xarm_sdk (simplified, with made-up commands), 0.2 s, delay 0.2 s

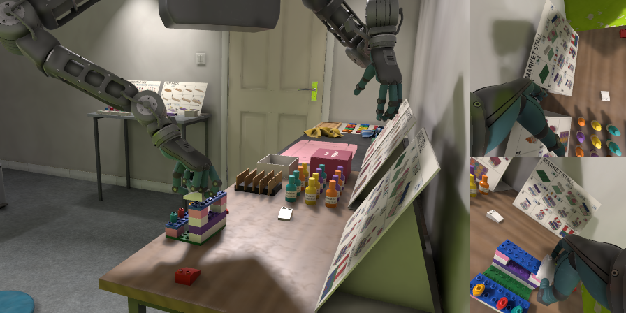R 322 -161 105, 2 1 -100, 71 70 2, 26, tips 17 19 108, 17 75 108, 6 45 63, -10 44 55. L 302 305 308, -46 0 -89, -89 0 46, 96, tips 15 12 123, 21 -106 124, 4 -106 125, -13 -107 122. Base. Camera 1121 -364 390, -91 34 -22, 34 94 2
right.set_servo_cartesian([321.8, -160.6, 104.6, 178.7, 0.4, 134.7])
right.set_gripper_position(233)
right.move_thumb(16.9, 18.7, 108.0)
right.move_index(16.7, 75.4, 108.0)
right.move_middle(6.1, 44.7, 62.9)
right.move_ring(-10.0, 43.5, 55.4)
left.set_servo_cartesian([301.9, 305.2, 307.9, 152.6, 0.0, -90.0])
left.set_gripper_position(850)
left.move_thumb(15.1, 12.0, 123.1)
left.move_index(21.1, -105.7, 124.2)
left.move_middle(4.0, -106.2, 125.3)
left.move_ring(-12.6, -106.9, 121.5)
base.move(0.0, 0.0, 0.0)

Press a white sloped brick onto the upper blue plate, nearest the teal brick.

right.set_servo_cartesian([321.8, -161.2, 100.5, 179.4, -0.8, 134.7])
right.set_gripper_position(101)
right.move_thumb(16.6, 33.6, 102.0)
right.move_index(18.2, 62.3, 104.1)
right.move_middle(6.1, 44.6, 62.7)
right.move_ring(-9.9, 43.6, 55.4)
base.move(-0.1, 0.1, 0.0)
